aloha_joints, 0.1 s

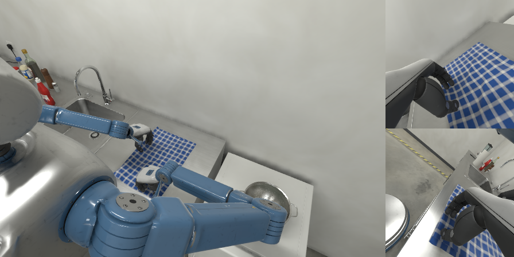R joints 50 43 -96 120 51 -41 -9, 403 -11 84, 1 1 -100, 0 100 1, 46, tips 21 33 177, 34 101 178, 9 101 178, -14 57 94, -31 55 85. L joints 48 48 -83 120 16 -74 81, 609 155 142, 0 0 -100, -100 0 0, 46, tips 21 -33 176, 33 -100 178, 9 -100 178, -14 -57 93, -30 -56 84. Torso joints 636. Camera -10 -437 1149, 63 29 -72, 45 -89 3
[0.840, 0.833, -1.448, 2.102, 0.286, -1.298, 1.406, 0.34, 0.021, -0.033, 0.176, 0.033, -0.100, 0.178, 0.009, -0.100, 0.178, -0.014, -0.057, 0.093, -0.030, -0.056, 0.084, 0.866, 0.755, -1.678, 2.103, 0.895, -0.709, -0.159, 0.34, 0.021, 0.033, 0.177, 0.034, 0.101, 0.178, 0.009, 0.101, 0.178, -0.014, 0.057, 0.094, -0.031, 0.055, 0.085, 0.636]

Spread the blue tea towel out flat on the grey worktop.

[0.841, 0.832, -1.448, 2.102, 0.287, -1.299, 1.405, 0.34, 0.021, -0.034, 0.177, 0.033, -0.100, 0.178, 0.009, -0.100, 0.178, -0.014, -0.057, 0.093, -0.030, -0.056, 0.084, 0.868, 0.764, -1.680, 2.103, 0.902, -0.703, -0.169, 0.34, 0.022, 0.033, 0.177, 0.034, 0.101, 0.178, 0.009, 0.101, 0.178, -0.014, 0.057, 0.093, -0.030, 0.055, 0.085, 0.636]
